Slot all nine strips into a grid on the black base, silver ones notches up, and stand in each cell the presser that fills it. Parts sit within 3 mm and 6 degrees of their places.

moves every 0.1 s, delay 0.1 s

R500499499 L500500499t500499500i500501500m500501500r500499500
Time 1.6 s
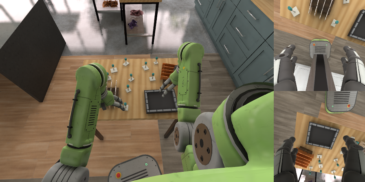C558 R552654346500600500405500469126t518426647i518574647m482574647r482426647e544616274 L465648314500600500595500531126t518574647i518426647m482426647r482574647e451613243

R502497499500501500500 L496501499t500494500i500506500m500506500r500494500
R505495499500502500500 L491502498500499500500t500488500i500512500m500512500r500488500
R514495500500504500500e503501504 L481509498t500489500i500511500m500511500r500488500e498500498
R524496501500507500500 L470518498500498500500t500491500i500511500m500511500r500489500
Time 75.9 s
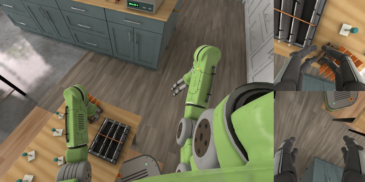C558 R570659347500600500401500487126t518426647i518574647m482574647r482426647e548620277 L433688324501600499401502515010t519513646i518487647m482487646r482513646e444640250

L475503524501530501500
L479504520501526501500
L484505515501521501500
L487506512501517501500
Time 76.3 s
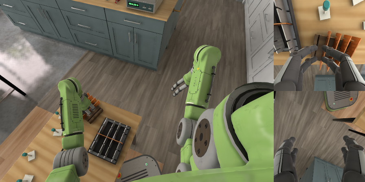C558 R570659347500600500401500487126t518426647i518574647m482574647r482426647e548620277 L424690334501600499415501553010t519513646i518487647m482487646r482513646e441637259

L491506508501511501500
L495505504501507500500
L498503501
hold
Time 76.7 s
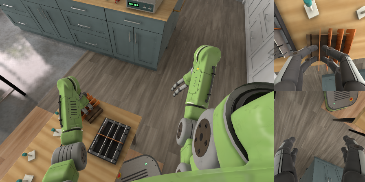C558 R570659347500600500401500487126t518426647i518574647m482574647r482426647e548620277 L422692336501600500420501560010t519513646i518487647m482487646r482513646e440636261

hold
L500500499
L500504498
L500508498
L500511498
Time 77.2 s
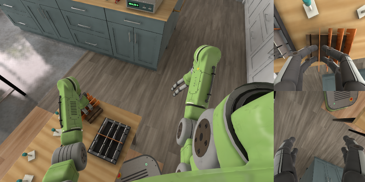C558 R570659347500600500401500487126t518426647i518574647m482574647r482426647e548620277 L422693336500600500420500560010t519513646i518487647m482487646r482513646e440637261

L499511499
L499510499
L499508499501500501500t500498500i500503500m500502500r500498500
L500505499t500495500i500505500m500505500r500496500
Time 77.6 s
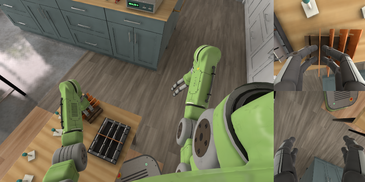C558 R570659347500600500401500487126t518426647i518574647m482574647r482426647e548620277 L421698336500600500420501560010t519513646i518487647m482487646r482513646e440638261

Li500505500r500496500
Lt500495500i500506500m500505500r500496500
Lt500495500i500505500m500505500r500496500
Lt500501500i500501499m500505500r500495500
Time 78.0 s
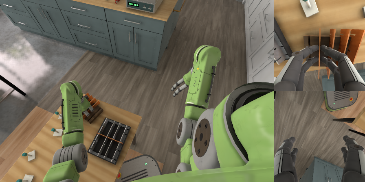C558 R570659347500600500401500487126t518426647i518574647m482574647r482426647e548620277 L421699336500600500420499560000t519508647i518492648m482492647r482509647e440638260

Lt500495497i500509495m500508496r500493496
Lt500484492i500524487m500521488r500479489
L499495499t500475486i500534478m500532478r500468478
L499487500t500474484i500536475m500534476r500465476
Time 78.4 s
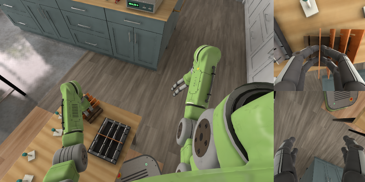C558 R570659347500600500401500487126t518426647i518574647m482574647r482426647e548620277 L421699335500600500420500560000t519507646i518494646m482494646r482507646e440638260

L500476500
L501468498i500535476
L503469492500503500500
L506474485500508500500
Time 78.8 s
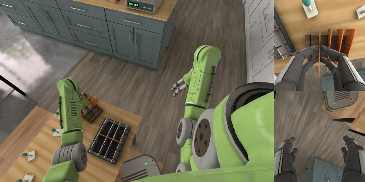C558 R570659347500600500401500487126t518426647i518574647m482574647r482426647e548620277 L421689335499600501420499560000t519506646i518494646m482494646r482507646e440636260

L512482473499516499500
L517488461499524499500
L522493451499530500500
L525496445499534500500
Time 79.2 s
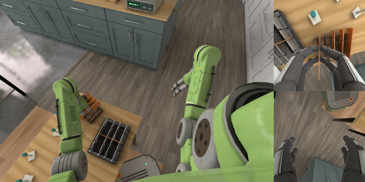C558 R570659347500600500401500487126t518426647i518574647m482574647r482426647e548619277 L428682321500600501443499582000t519506646i518494646m482494646r482507646e444637246

L526498442499535500500
L525499442499535500500
L523501445499534500500
L522502449499532500500
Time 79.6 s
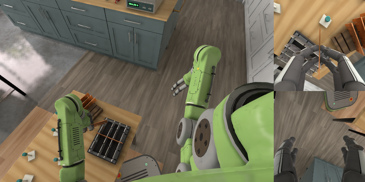C558 R569659348500600500401500487126t518426647i518574647m482574647r482426647e548620278 L436681301499600501481498598000t519506646i518494646m482494646r482507646e449637224

L521503454498528500500
L518504459499525500500
L515505465499521499500
L512506470499518499500
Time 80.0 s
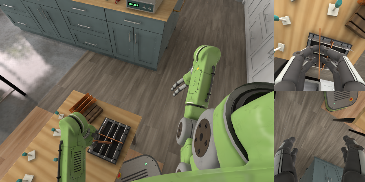C558 R569659348500600500401500487126t518426647i518574647m482574647r482426647e548620278 L445683282499600501523499597000t519506646i518494646m482494646r482507646e449634206

L509509478499513499500
L506511486500508500500
L503510493500504500500
L501508497
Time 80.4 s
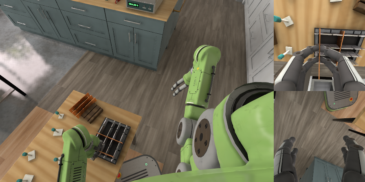C558 R569659348500600500401500487126t518426647i518574647m482574647r482426647e548620278 L448686276499600500536500593000t519506646i518494646m482494646r482507646e448633199

hold
hold
L500500500
hold
L500500499
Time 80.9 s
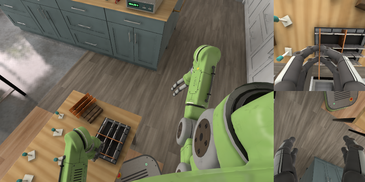C558 R569659348500600500401500487126t518426647i518574647m482574647r482426647e548620278 L448688275500600500537500593000t519506646i518494646m482494646r482507646e448633199

L500501498501500499500
L501503498501501499500
L500507499
L500510499
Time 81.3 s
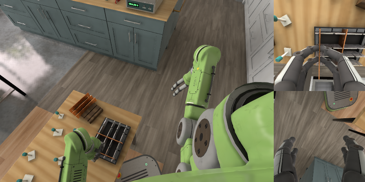C558 R569659348500600500401500487126t518426647i518574647m482574647r482426647e548620278 L448690275501600501537499593000t519506646i518494646m482494646r482507646e448634198

L500512499
L500511499
L500510500501500500500
L500508500
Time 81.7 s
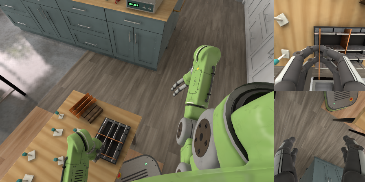C558 R569659348500600500401500487126t518426647i518574647m482574647r482426647e548620278 L448694275500600501537499593000t519506646i518494646m482494646r482507646e448635197

L500507499
L500507499
L500507499
L500506499
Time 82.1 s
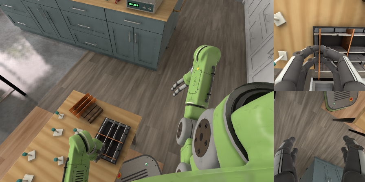C558 R569659348500600500401500487126t518426647i518574647m482574647r482426647e548620278 L448697275500600502537498593000t519506646i518494646m482494646r482507646e448635197

L500504499
hold
hold
hold
L500505499
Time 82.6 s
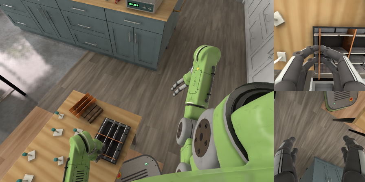C558 R570659348500600500401500487126t518426647i518574647m482574647r482426647e548620278 L448698275501600502537498593000t519506646i518494646m482494645r482507645e449636197

L500509499t500481489i500528484m500526484r500473484
L500508500t500493497i500510496m500510496r500490496
L500503499t500501500i500499500m500499500r500501500
L500502499t500501500i500499500
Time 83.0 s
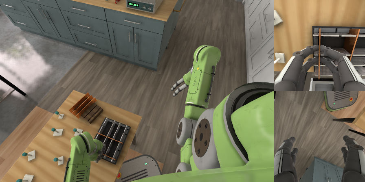C558 R569659348500600500401500487126t518426647i518574647m482574647r482426647e548620278 L448701275501600502537498593000t519507646i518493646m482493646r482507646e448636197

Lt500502500i500499500m500499500r500501500
Lt500502500i500498500m500498500r500502500
Lt500503499i500498499m500498499r500502499
Lr500502499
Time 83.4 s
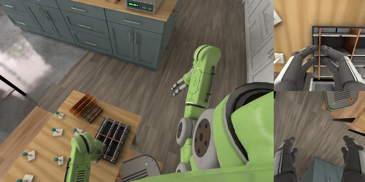C558 R569659348500600500401500487126t518426647i518574647m482574647r482426647e548620278 L448701275500600502537498593003t519510646i518491647m482491646r482510646e448636197

L500496499t500501500i500497500m500498500r500501500
L500490499t500501501m500498501r500502501
L499482500t500501501m500497501r500502501
L498474502500498500500
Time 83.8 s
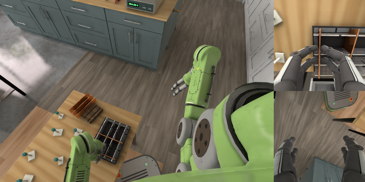C558 R569659348500600500401500487126t518426647i518574647m482574647r482426647e548620278 L448698275500600502537498593008t519512646i518488646m482489646r482512646e449635197

L494473510500494500500t500501500i500499500
L487479523499486500500
L479487538499478500500
L473491550500471500500
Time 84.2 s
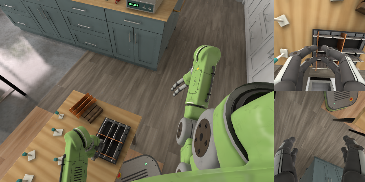C558 R569658348500600500401500487126t518426647i518574647m482574647r482426647e548620278 L444690282500600501525498597010t519513646i518487646m482487646r482512646e450636207

L469494556500467500500
L467496559500466500500
L467497558500466501500
L468499557500466501500
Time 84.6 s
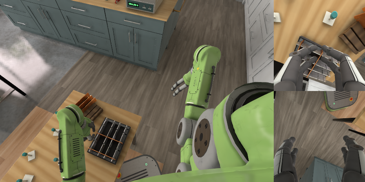C558 R569659348500600500401500487126t518426647i518574647m482574647r482426647e548620278 L432688304500600501479499598010t519513646i518487646m482487646r482513646e447639233

L471501552500468500500
L474502548501471500500
L477503542501475501500
L480504535501479501500
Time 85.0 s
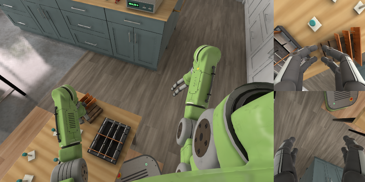C558 R570659347500600500401500487126t518426647i518574647m482574647r482426647e548620277 L420688328500600499436501577010t519513646i518487646m482487646r482513646e440637254

L484505529501482501500
L487506523501486500500
L491506516501490500500
L495507508501494500500
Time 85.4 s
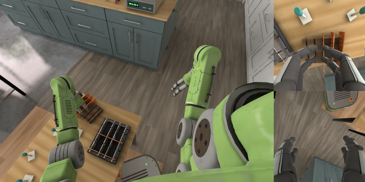C558 R570659347500600500401500487126t518426647i518574647m482574647r482426647e548620277 L414691338500600499421501562010t519513646i518487646m482487646r482513646e437634265

L498505503
hold
hold
hold
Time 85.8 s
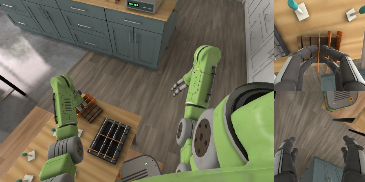C558 R570659347500600500401500487126t518426647i518574647m482574647r482426647e548620277 L413692339500600500420500560010t519513646i518487646m482487646r482513646e436634266

L500500499
L500502499
L501506498
L501510498
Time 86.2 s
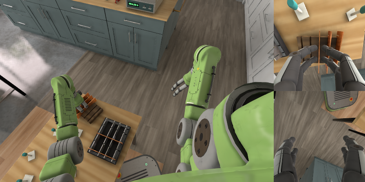C558 R570659347500600500401500487126t518426647i518574647m482574647r482426647e548620277 L413693339500600500420500560010t519513646i518487646m482487646r482513646e436635265

L501512498
L500511499
L500510498
L500506499t500495500i500504500m500504500r500496500
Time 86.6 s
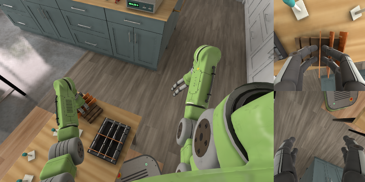C558 R570659347500600500401500487126t518426647i518574647m482574647r482426647e548620277 L414698339500600500420500560010t519513646i518487646m482487646r482513646e436636265

L500504499
Lt500495500i500504500m500504500r500496500
Lt500495500i500504500m500505500r500496500
Lt500498500i500505500m500505500r500496500
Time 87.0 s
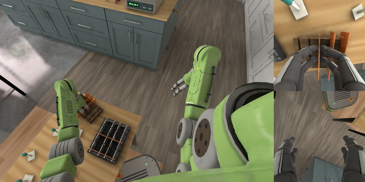C558 R570659347500600500401500487126t518426647i518574647m482574647r482426647e548620277 L414699339500600500420500560000t519507647i518491647m482491647r482508647e436636265

Li500501500m500501500r500499500
Lt500490495i500514493m500514493r500487493
L500497499t500480489i500526484m500526484r500474484
L500491499t500474483i500535475m500535475r500465475
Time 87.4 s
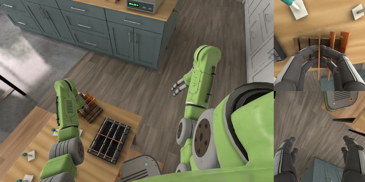C558 R570659347500600500401500487126t518426647i518574647m482574647r482426647e548620277 L414699339500600500420500560000t519506646i518493646m482493646r482507646e437636265

L500482499t500475484i500534476m500534476r500466477
L500472499i500534477r500467478
L502467497500497500500m500533477
L506470493500493500500
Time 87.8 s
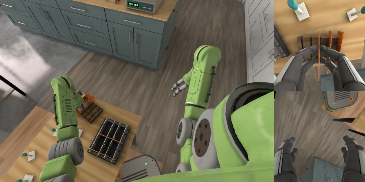C558 R570659347500600500401500487126t518426647i518574647m482574647r482426647e548620277 L414688338500600501419500558000t519505646i518493646m482494645r482506645e437634265

L512479485500486500500
L520486476500478500500
L528491467499470500500
L534494460499464499500
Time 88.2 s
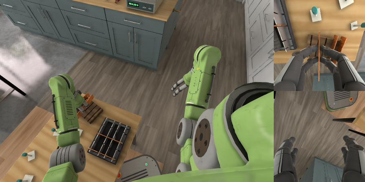C558 R570659347500600500401500487126t518426647i518574647m482574647r482426647e548620277 L423682328499600501404499528000t519505646i518493646m482494645r482506645e441637256

L536496457499460499500
L537498456499459499500
L537499456499459499500
L537501456499459499500
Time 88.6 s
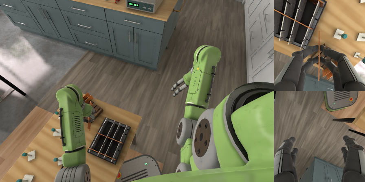C558 R570659347500600500401500487126t518426647i518574647m482574647r482426647e548620278 L436681313500600501402500479000t519505646i518493646m482494645r482506645e446641240

L536501457499459500500
L535502458499461500500e504504461
L533503461500463499500e500502462
L530504464500467499500
